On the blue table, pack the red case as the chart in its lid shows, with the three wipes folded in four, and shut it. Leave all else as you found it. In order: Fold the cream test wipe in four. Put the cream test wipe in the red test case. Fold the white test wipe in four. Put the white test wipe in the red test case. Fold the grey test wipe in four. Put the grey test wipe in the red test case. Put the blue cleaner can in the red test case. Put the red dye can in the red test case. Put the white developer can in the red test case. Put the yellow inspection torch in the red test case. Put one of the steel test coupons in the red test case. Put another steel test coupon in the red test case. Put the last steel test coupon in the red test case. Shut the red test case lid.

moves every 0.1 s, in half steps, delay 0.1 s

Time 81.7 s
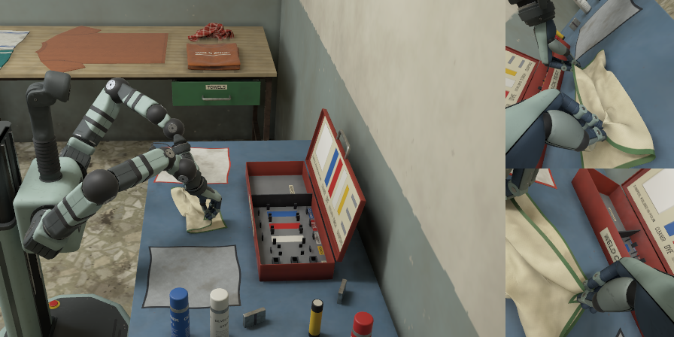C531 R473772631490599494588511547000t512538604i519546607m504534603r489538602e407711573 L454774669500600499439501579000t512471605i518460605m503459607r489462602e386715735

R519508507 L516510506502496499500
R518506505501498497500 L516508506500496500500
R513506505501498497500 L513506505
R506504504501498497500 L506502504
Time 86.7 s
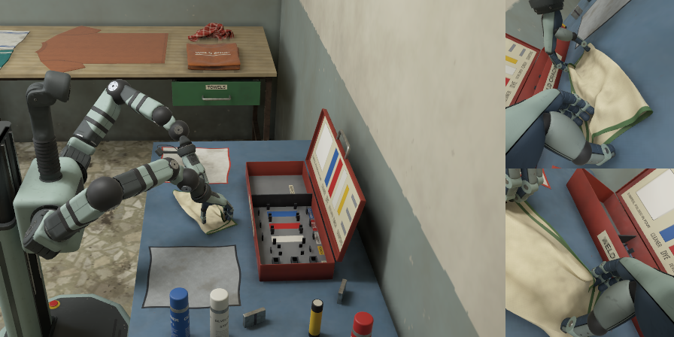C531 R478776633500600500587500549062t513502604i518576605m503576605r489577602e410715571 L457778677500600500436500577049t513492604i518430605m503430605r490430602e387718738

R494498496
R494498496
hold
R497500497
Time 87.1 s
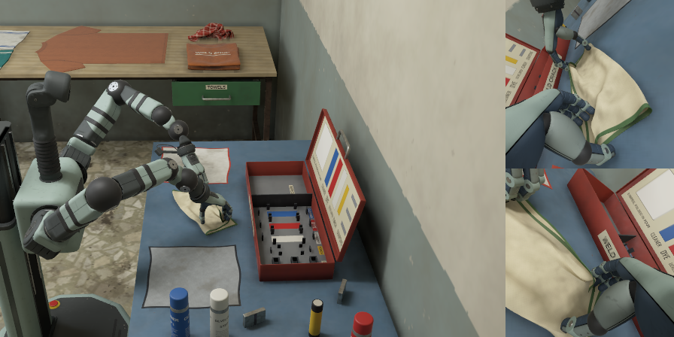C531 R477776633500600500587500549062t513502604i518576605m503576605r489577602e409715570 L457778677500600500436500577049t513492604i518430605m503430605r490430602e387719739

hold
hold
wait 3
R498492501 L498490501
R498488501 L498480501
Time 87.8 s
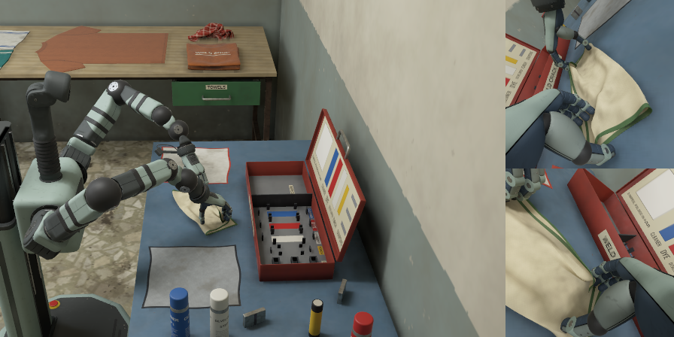C531 R477777632500600500587500549062t513502604i518576605m503576605r489577602e409715569 L457778677500600500436500577049t513492604i518430605m503430605r490430602e387719739

R497486499 L497476499
R497486499 L497474499
R499484498 L497470499
R499484498 L497470499
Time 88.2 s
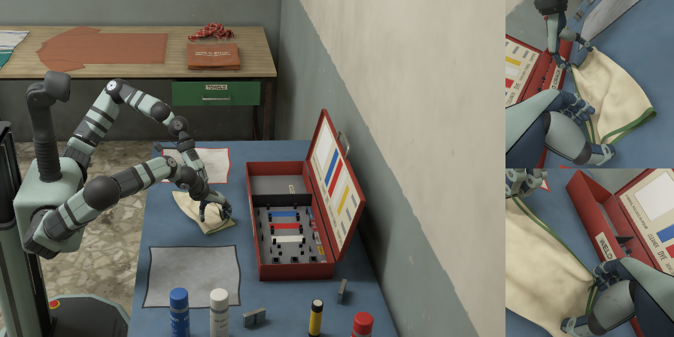C531 R477774632500600500587500549062t513502604i518576605m503576605r489577602e408714570 L457774677500600500436500577049t513492604i518430605m503430605r490430602e385717738

R497486499 L497470499500498500500
R497488499 L498468501500494500500
R497488499 L497468503500490500500
R498488501 L496468506500488500500
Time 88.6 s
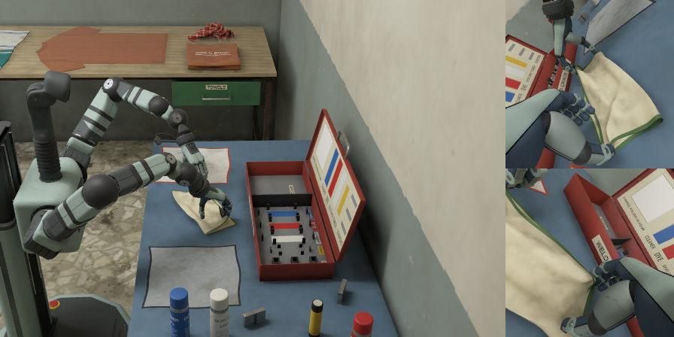C531 R477771632500600500587500549062t513502604i518576605m503576605r489577602e408713570 L457767677500600500435500576049t513492604i518430605m503430605r490430602e384714736

R498488501 L494468511500488500500
R499488498 L493470514500488500500
R499490498 L493472519500488500500
R497492499 L491472519502490499500
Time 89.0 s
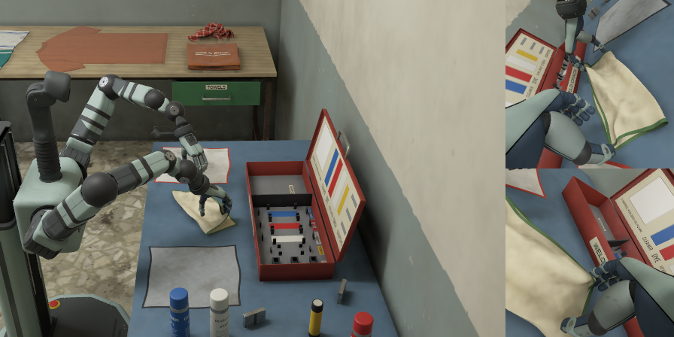C531 R477769632500600500587500549062t513502604i518576605m503576605r489577602e407712571 L456760680500600500428500569049t513492604i518430605m503430605r490430602e380712736

R497492499 L492474521500490500500
R497492499 L492476521500490500500
R500494500 L492478521500490500500
R500494500 L492478521499490498500
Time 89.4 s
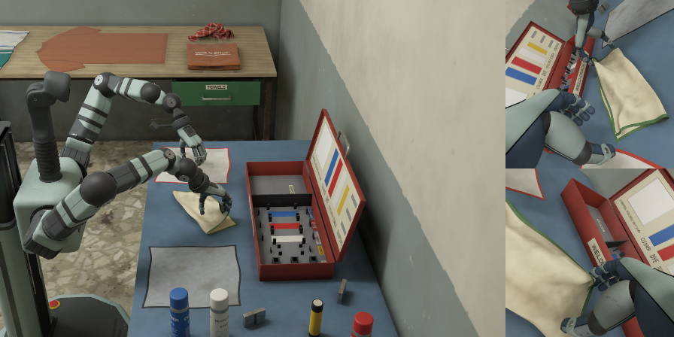C531 R477767632500600500587500549062t513502604i518576605m503576605r489577602e406711571 L455755684500600500423500563049t513492604i518430605m503430605r490430602e376710736

R497496499 L491484519500492500500
L492486517502494499500
L495492509
L496496502
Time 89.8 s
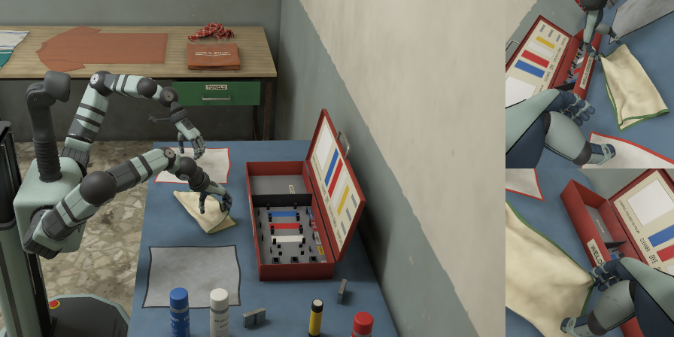C531 R477766632500600500587500549062t513502604i518576605m503576605r489577602e406711571 L453751689500600500419500558049t513492604i518430605m503430605r490430602e373710737

hold
hold
R502506499
R504512500
R506516499
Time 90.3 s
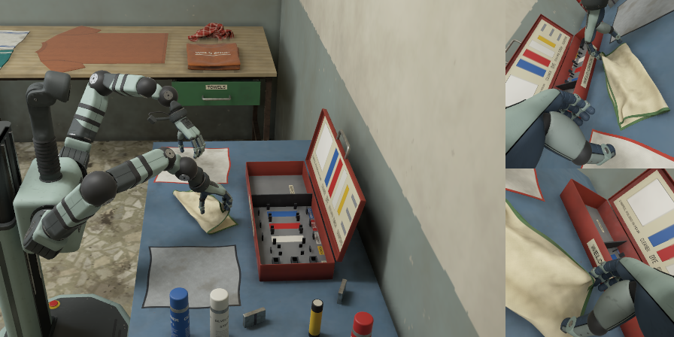C531 R477767632500600500587500549062t513502604i518576605m503576605r489577602e407711571 L453751689500600500419500558049t513492604i518430605m503430605r490430602e372710737

R508518498
R508520498
R509520500
R507518501
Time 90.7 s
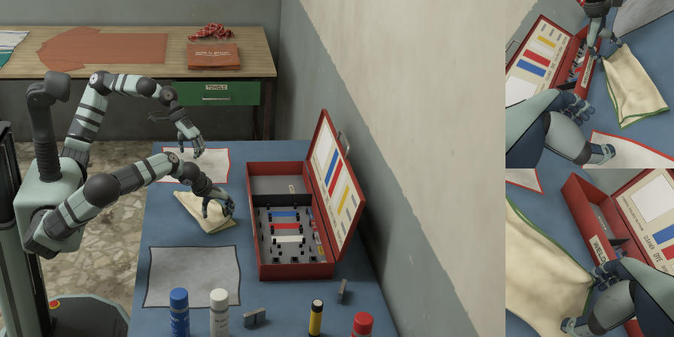C531 R479771632500600500587500549062t513502604i518576605m503576605r489577602e409713572 L453751689500600500419500558049t513492604i518430605m503430605r490430602e372710737

R504514500
R502506499
hold
hold
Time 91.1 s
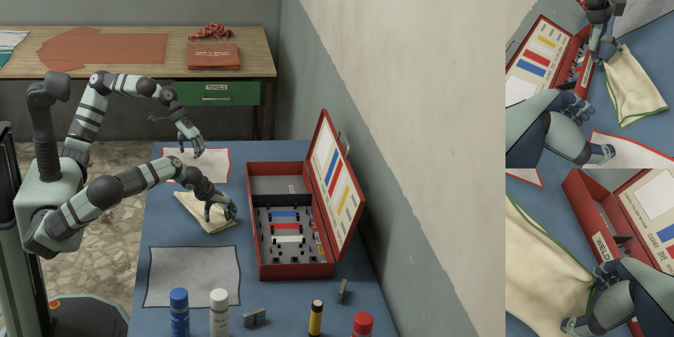C531 R481774633500600500587500549062t513502604i518576605m503576605r489577602e410715572 L453751689500600500419500558049t513492604i518430605m503430605r490430602e372710737

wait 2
Rm500507500r500507500
Rm500516498r500513498
Rm500516498r499515497
Rm500515497r499513497
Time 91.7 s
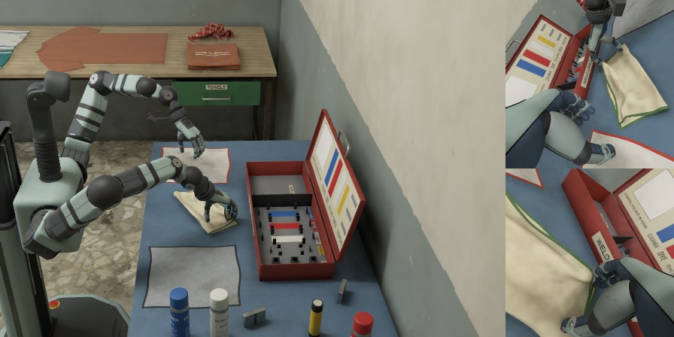C531 R481774633500600500587500549067t513502604i518576605m503586605r489586601e410715572 L453751689500600500419500558049t513492604i518430605m503430605r490430602e372710737

Rm500510498r499509498
Rm500507499r500506499
Rm500505500r500505499
Rm500504500r500505499
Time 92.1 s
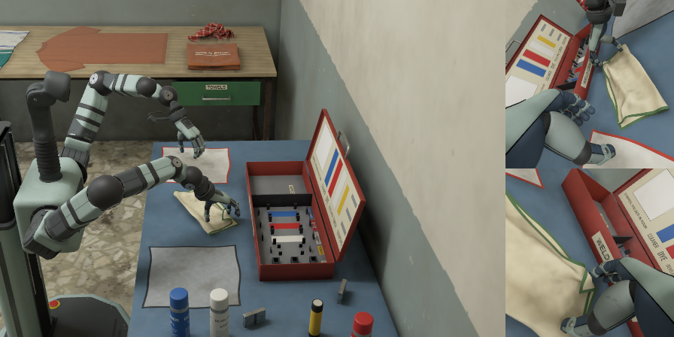C531 R481774633500600500587500549074t513502604i518576605m503600602r489598599e410715572 L453751689500600500419500558049t513492604i518430605m503430605r490430602e372710737

Rm500504500
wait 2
Ri499501501
Ri501515497
Ri501515497
Ri501515496
Ri501509497
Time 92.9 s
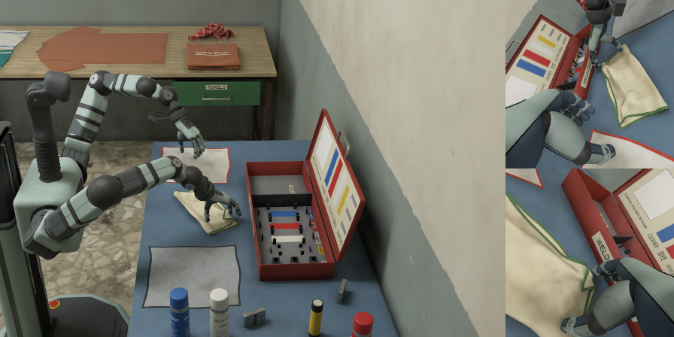C531 R481774633500600500587500549081t513502604i518587604m503604602r488602598e410715572 L453751689500600500419500558049t513492604i518430605m503430605r490430602e372710737

Ri500507498
Ri500506498
Ri500505498
hold
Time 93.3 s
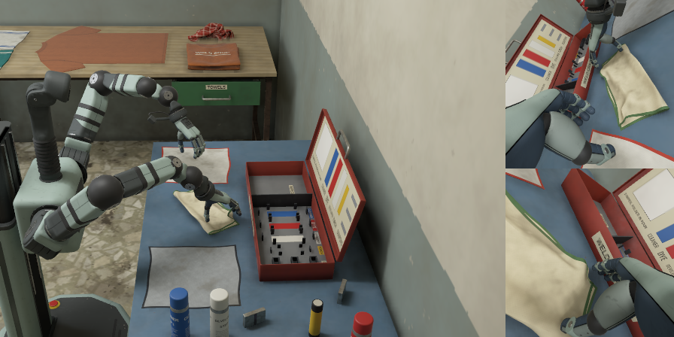C531 R481774633500600500587500549081t513502604i519598600m503604602r488602598e410715572 L453751689500600500419500558049t513492604i518430605m503430605r490430602e372710737

hold
hold
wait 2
R497494499504502494500
R497490499507504486500e499504478
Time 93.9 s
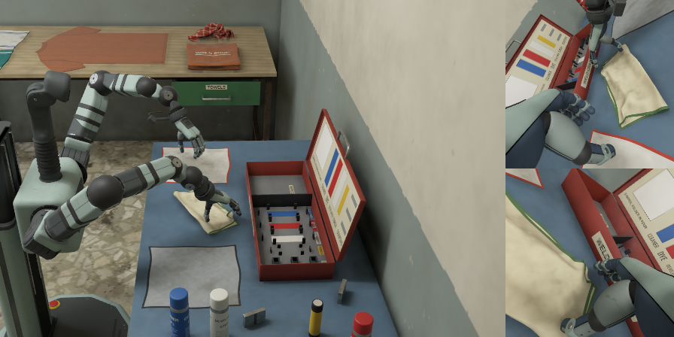C531 R481774633500600500587500549081t513502604i519601599m503604602r488602598e410715572 L453751689500600500419500558049t513492604i518430605m503430605r490430602e372710737

R497486499508504483500
R496488500508506483500
R496490502508506483500
R497490503509506482500
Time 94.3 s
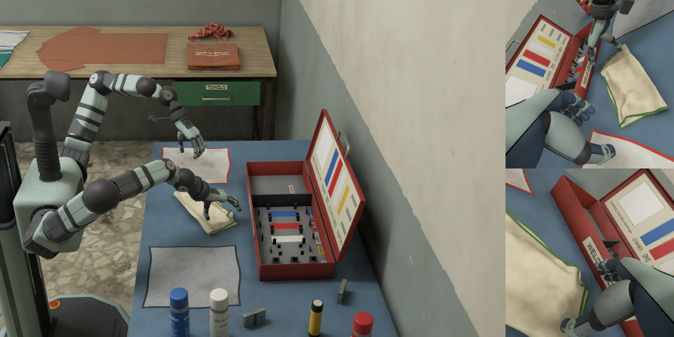C531 R481772633513599506588486545081t513502604i519601599m503604602r488602598e409715567 L453751689500600500419500558049t513492604i518430605m503430605r490430602e372709737

R497492503509506481500
R499492503509506481500
R499494503510506480500
R500496504510506478500
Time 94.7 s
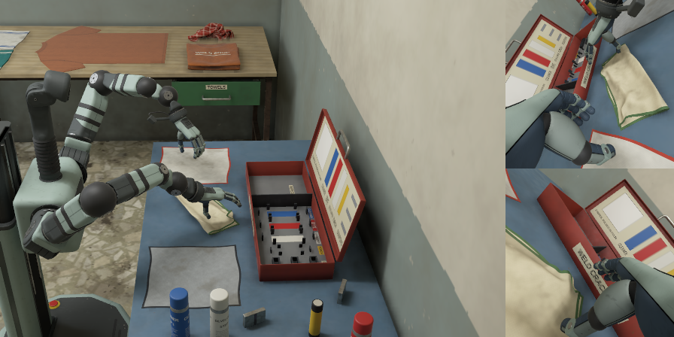C531 R482770634528595512587470539081t513502604i519601599m503604602r488602598e407715564 L453751689500600500419500558049t513492604i518430605m503430605r490430602e372709737

R500498504510508478500
R503498505511508477500
R506502508511508475500
R509506509508508474500
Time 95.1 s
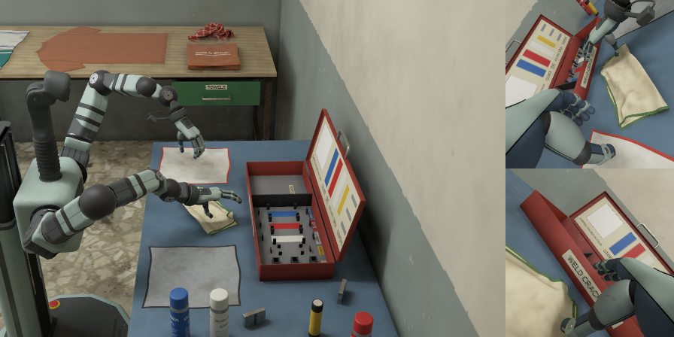C531 R483769636545588517582452532081t513502604i519601599m503604602r488602598e407716562 L453751689500600500419500558049t513492604i518430605m503430605r490430602e372709737

R514510511508508474500
R521512512509510476500
R527510512507508481500
R529504511505504487500e525522515
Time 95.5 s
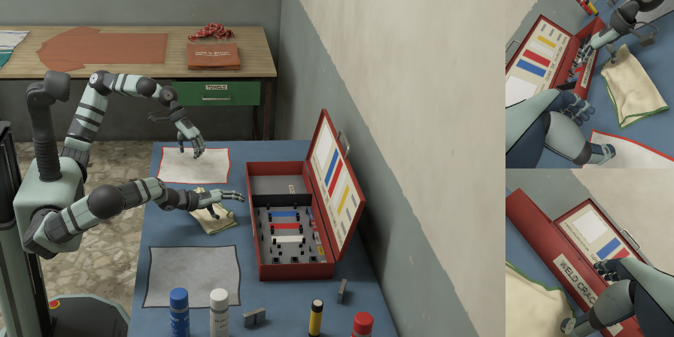C531 R488772638561577519574436523081t513502604i519601599m503604602r488602598e412718566 L453751689500600500419500558049t513492604i518430605m503430605r490430602e372709737

R530500508
R532496507
R532490507
R532486507
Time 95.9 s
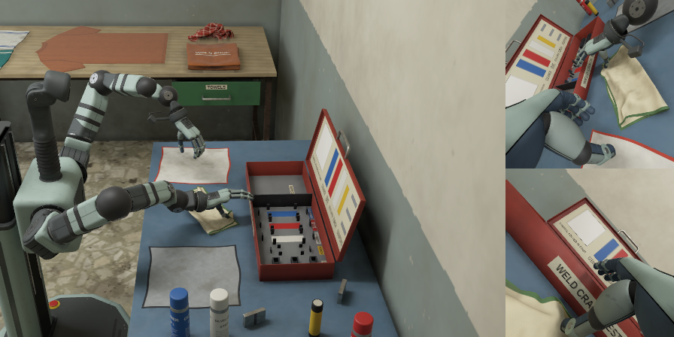C531 R495771641564574519571433521081t513502604i519601599m503604602r488602598e416721569 L453751689500600500419500558049t513492604i518430605m503430605r490430602e372709737

R532490507
R534498506
R533508505
R529512504
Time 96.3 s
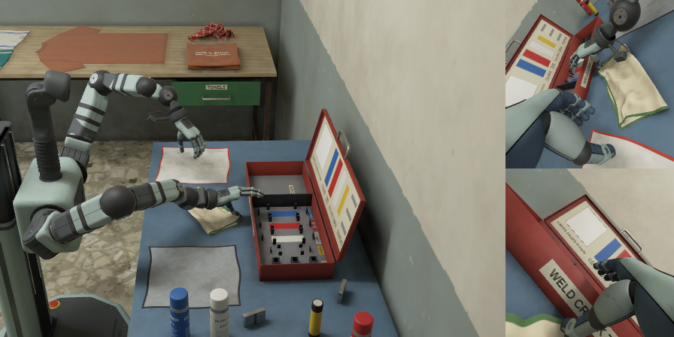C531 R503770642564574519571433521081t513502604i519601599m503604602r488602598e418723573 L453751689500600500419500558049t513492604i518430605m503430605r490430602e372709737

R518498501
R505476496
R497464493500500500500 L497498499
R498464490499500503500
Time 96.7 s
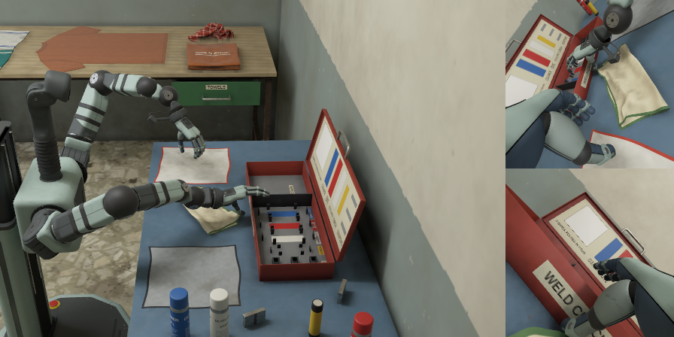C531 R506769642564575519571433522081t513502604i519601599m503604602r488602598e419724574 L453751689500600500419500558049t513492604i518430605m503430605r490430602e372709737

R499470489497498508500
R499474487498498510500
R496474486498498510500
R494474483495500509500
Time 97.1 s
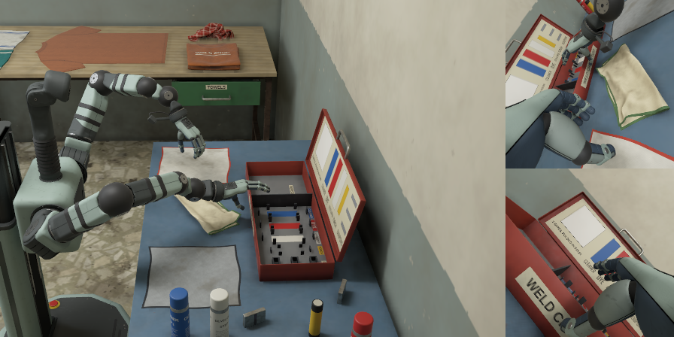C531 R506763640559578519575438523081t513502604i519601599m503604602r488602598e416721573 L453751689500600500419500558049t513492604i518430605m503430605r490430602e372709737

R493476479495500509500
R492478477498498510500e492498484
R493480475498498510500
R493482475498498510500
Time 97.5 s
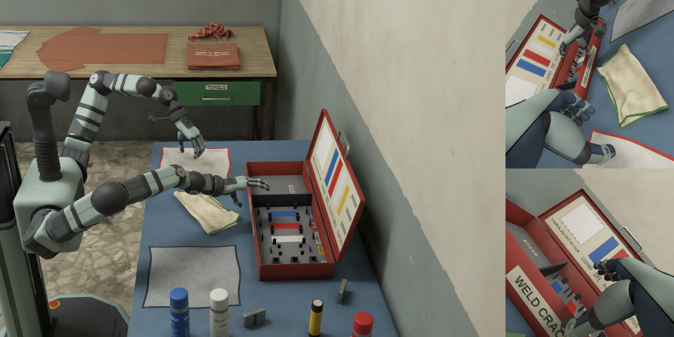C531 R505758636553583517579444526081t513502604i519601599m503604602r488602598e413718570 L453751689500600500419500558049t513492604i518430605m503430605r490430602e372709737

R490480474497498508500
R489482472497500508500
R488486470497500508500
R488486470497498508500
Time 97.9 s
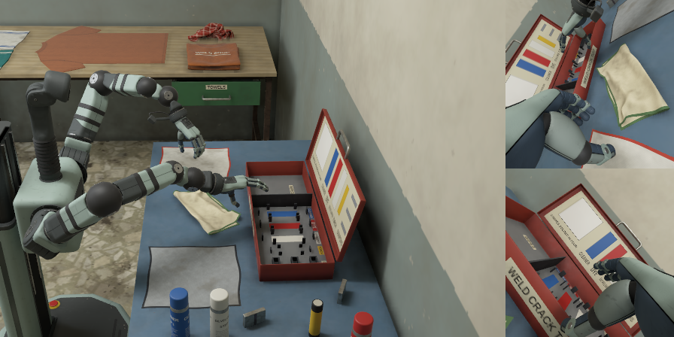C531 R503754630548587515582450527081t513502604i519601599m503604602r488602598e410717567 L453751689500600500419500558049t513492604i518430605m503430605r490430602e372709737

R489488467497498508500
R489488467497500508500
R488490468497500508500
R488490468497498508500
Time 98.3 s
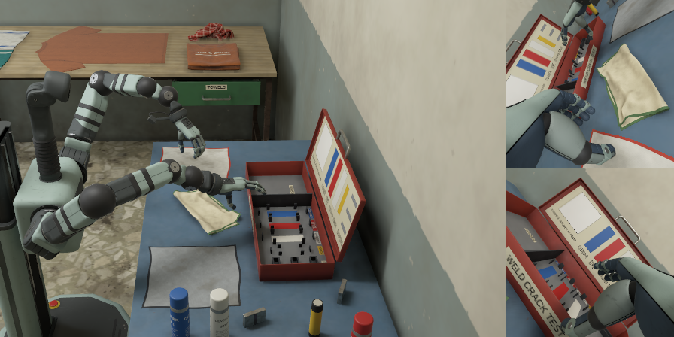C531 R500752623542590514585456529081t513502604i519601599m503604602r488602598e407715563 L453751689500600500419500558049t513492604i518430605m503430605r490430602e372710737

R488494468497498508500
R488494468499500507500
R488494468499500507500
R488496470498498505500
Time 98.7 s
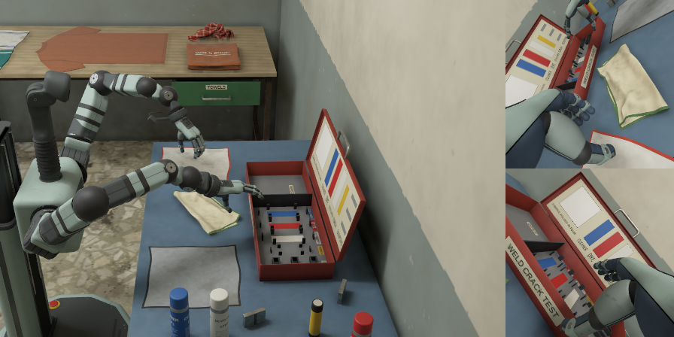C531 R498751616537592513587461530081t513502604i519601599m503604602r488602598e404715559 L453751689500600500419500558049t513492604i518430605m503430605r490430602e372710737

R488496470498498505500
R489498472498500505500
R492498484
hold
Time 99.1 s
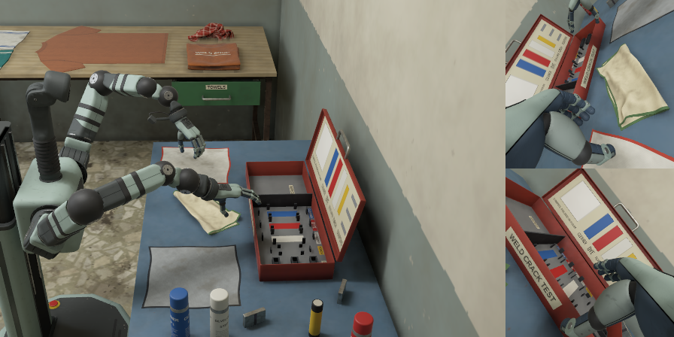C531 R496751609533594512588465531081t513502604i519601599m503604602r488602598e401715555 L453751689500600500419500558049t513492604i518430605m503430605r490430602e373710737

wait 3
Li500499500m500501500
Lt500504501i499494501m500510496r500505499
Lt500511501i497487501m501525483r500522491
Lt500516499i496484499m502530468r501535471
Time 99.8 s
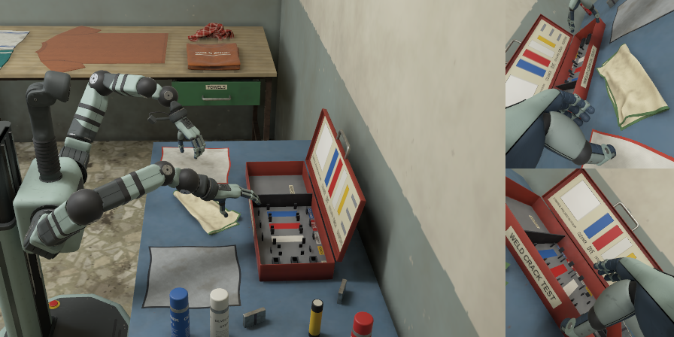C531 R496751609533594512588465531081t513502604i519601599m503604602r488602598e401715555 L453751689500600500419500558050t513494605i517427606m503436603r490433601e373710737

Lt500515498i496487498m502522465r502530459
Lr502516466
hold
Lm500501495r500501494
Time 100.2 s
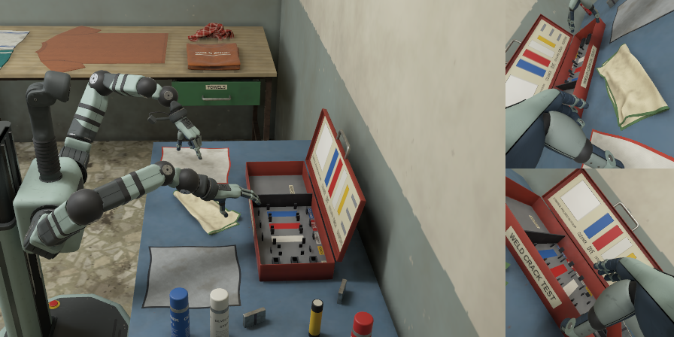C531 R496751610533594512588465531081t513502604i519601599m503604602r488602598e401715555 L453751689500600500419500558060t512510603i513412604m505463567r492467561e373710737

Lm500500496r500499496
R497496493498500501500i499485507m500482503r501485504 L498502496500502500500t500497501i500509502
R491492485499502503500t500502501i499482507m500479503r501481504 L498506492500504500500t500493501i500512501
R486490475500502504500i499481506m500478502r501480503 L499510489500508500500t500490501i500514501
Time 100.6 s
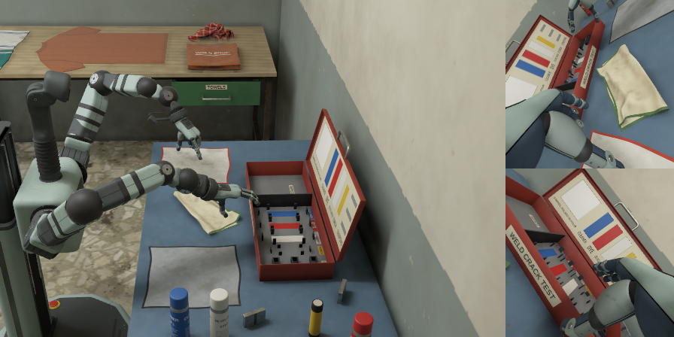C531 R495750608532594511589466531080t513502604i518594602m503595605r489595600e401714555 L453751689500600500419500559058t512509604i513415605m505463562r492466556e373710737

R485488472498502505500i499488501m500487500r500487501 L499512489500508500500t500489500i500506500
R484486470498504505500t500501500i500494499m500490500r500489500 L500514487500510500500t500489500i500505500
R480486467498506505500i500497498m500495500r500495500 L500514487500510500500t500497500i500506500
R480486465499504507500t500495500i500496499m500495500r500495500 L500516487500510500500t501485500i501520498m500500498r500500498
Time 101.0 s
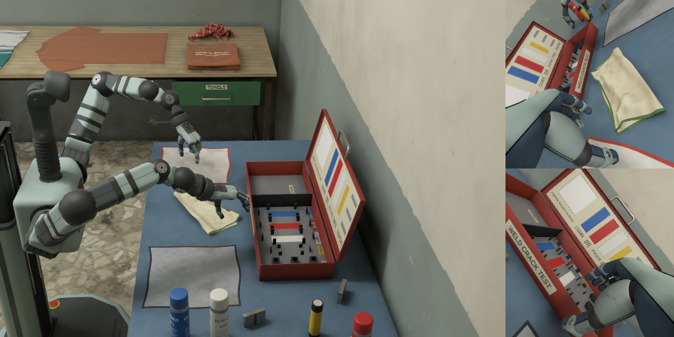C531 R492748602529595509591470529059t513504605i517576606m503577605r489576602e398713553 L454754686500600500424500565039t513496604i513426605m505463562r492466556e375710737

R477484464499504507500i500498500m500496500 L500516485500512500500t500497500i500502500m500501500r500501500
R475482465496504506500t500503500m500499500 L500518485500514500500t500489500i500507500r500500499
R474482463497506508500t501518499i500493500m500497499e487498491 L500518485500514500500t499503500i499491501m500500501r500500501
R473480462497506508500t500500499i500499500m500499500 L500520487498514501500t500503500
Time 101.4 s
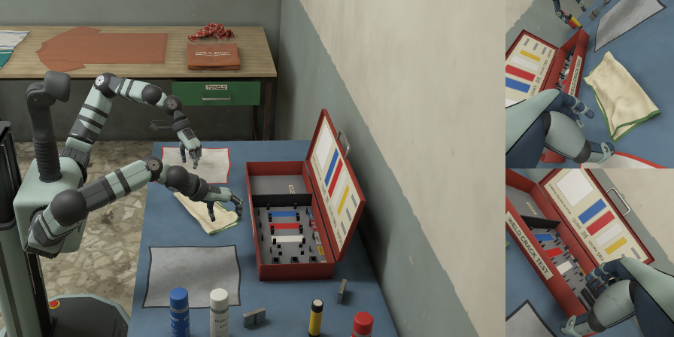C531 R487744594524597507593475527058t513502605i518573606m503573605r489573602e393712550 L454758683500600500430500572026t513488605i513435605m505464562r492466555e377712737

R473482462497504508500t500499499 L500520487498514501500
R472480462497506508500t499500500i500500499m500499501 L499520487500512500500
R470482463497506508500t500501500i500501500m500501500 L499520487500512500500
R470480463497506508500t500501500 L499520489499512498500
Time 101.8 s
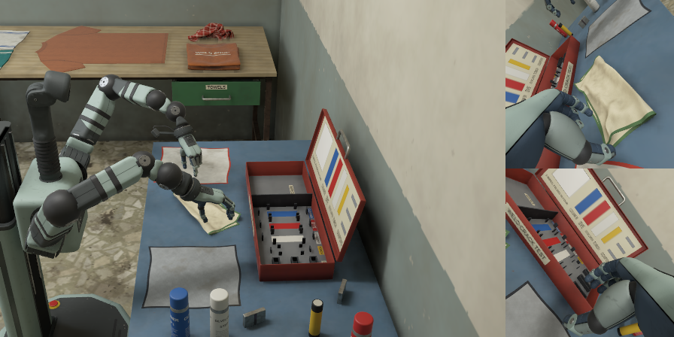C531 R481741586518598504596481523051t513507604i518571605m503571605r489573602e389711548 L454763680500600500438500578033t513492605i512429605m505463562r492466555e380713737

R470480463498506510500m500501500 L499522489499510498500e516516506
R469480466498506510500 L498520492499506498500
R470480468499508507500e492498497 L498520492498506501500
R468482469499508507500e496500495 L498518492498506501500
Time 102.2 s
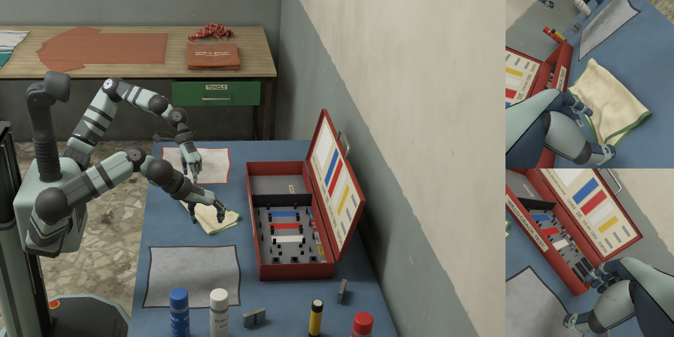C531 R475736578512599502598488518053t512507604i518572606m503573605r489573602e385709548 L455768677500600499443501582033t513492605i512429605m505463562r492466556e383716738

R470484468498506510500 L498520492499506498500
R470484470497506508500 L499518494499506498500
R470482474499506507500 L500516496
R471484476499506507500 L497516495499504498500
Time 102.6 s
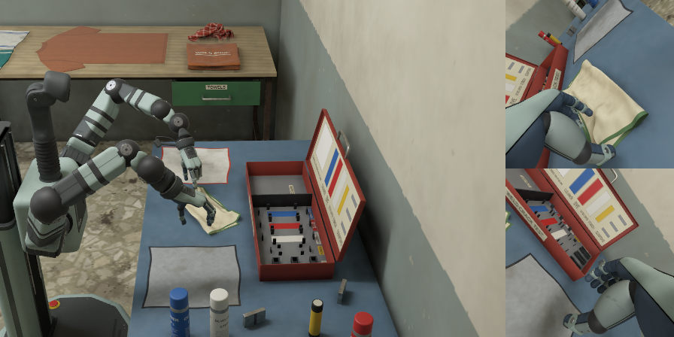C531 R468733571506600501599494513053t512507604i518572606m503573605r489573602e382708548 L455772676500600498447502585033t513492605i512429605m505463562r492466556e385717739

R474486477499506507500 L497514495499506498500
R476486480498504505500 L498512496
R476488482498504505500 L499512498498504501500
R483492486 L499510498
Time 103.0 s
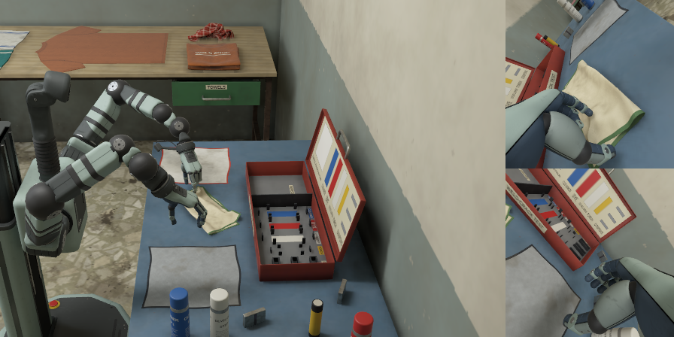C531 R463730566501600500600498510053t512507604i518572606m503573605r489573602e379706549 L455776675501600498450502586033t513492605i512429605m505463562r492466556e386719739

R491496495499502503500
hold
R498498501500500500500
hold
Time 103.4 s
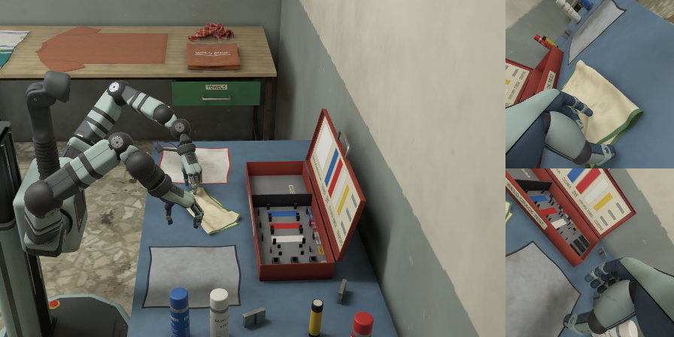C531 R461730564500600500600500508053t512507604i518572606m503573605r489573602e378705550 L455777674500600497450503587033t513492605i512429605m505463562r492466556e387719739

L497502499
L499508498501500497500
L501514497
L501516497
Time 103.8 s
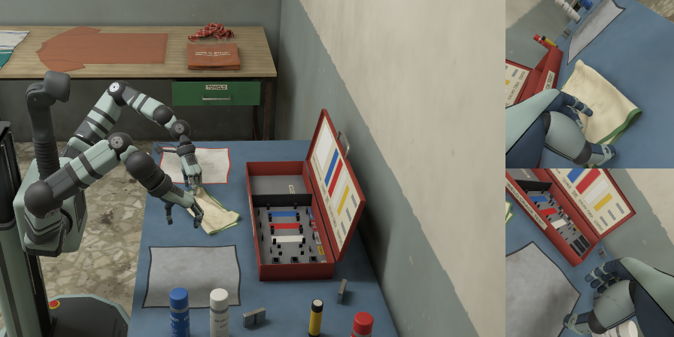C531 R461729564500600500600500508053t512507604i518572606m503573605r489573602e378705550 L455778674502600498451503587033t513492605i512429605m505463562r492466556e387720739

L499512498
L499506498
L497502499
L498502501
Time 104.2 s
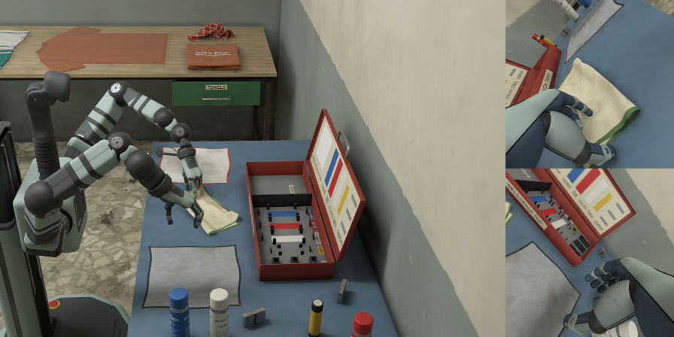C531 R461729564500600500600500508053t512507604i518572606m503573605r489573602e378705550 L455780673502600498450503587034t513493605i512429605m505463562r492466556e388720739

hold
L498504501
hold
L498502501
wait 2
Lt500496500i500503500
L498502501502500499500t500494500i500505500
hold
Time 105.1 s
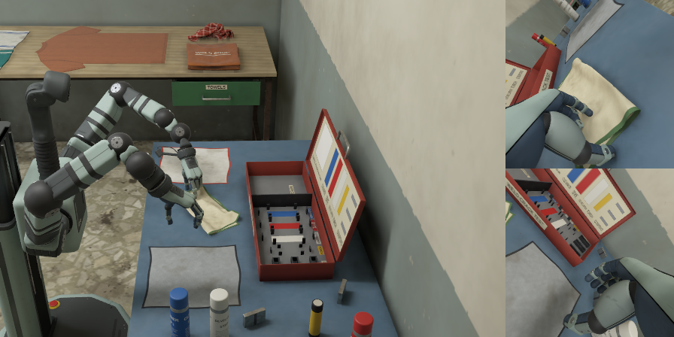C531 R461729564500600500600500508053t512507604i518572606m503573605r489573602e378705550 L455780674501600498450502587033t512492605i512430605m505463562r492466556e388720739

L501502497500500500500i500505500
L502502495i500505500
L502502495t500496500i500505500
L502502495t500495500i500506500
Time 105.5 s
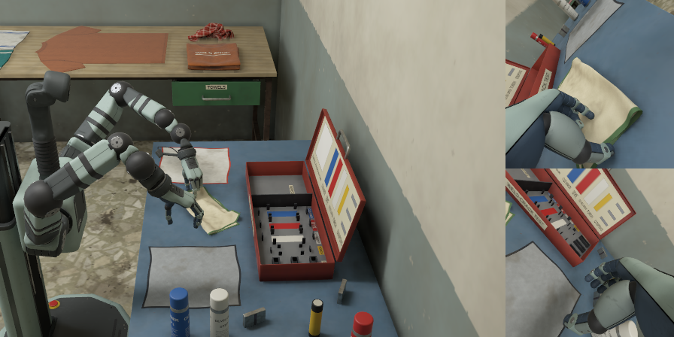C531 R461729564500600500600500508053t512507604i518572606m503573605r489573602e378705550 L456780673501600499451501587028t512490605i512436606m505463562r492466556e389720738

L502502495i500506500
Lt500495500i500506500
L500502496t500495500i500506500
L502502495t500495500i500507500
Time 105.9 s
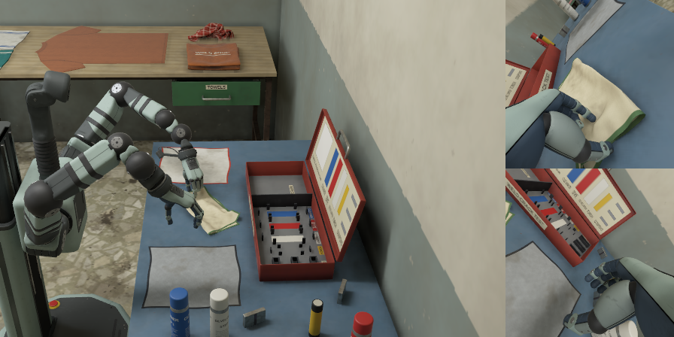C531 R461729564500600500600500508053t512507604i518572606m503573605r489573602e378705550 L456780672501600499451502587022t512487605i512442606m505463562r492466556e390720737

L502502495t501494500i501507500
L500502496t500494500i501507500
L500502496t500494500i501507500
L501502497t500494500i501507500
